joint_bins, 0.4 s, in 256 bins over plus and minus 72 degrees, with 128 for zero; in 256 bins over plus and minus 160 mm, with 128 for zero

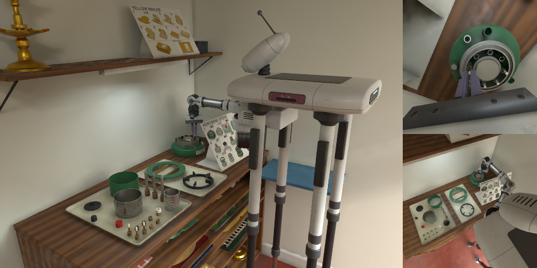R joints 66 97 -88 77 -83 94 -122, 774 -273 995, -1 0 -100, 72 69 0, 6. Torso joints 664. Base. Camera -401 1225 1613, 57 -76 -31, -80 -59 -2

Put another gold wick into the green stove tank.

128 125 125 129 126 125 128 0 128 128 128 128
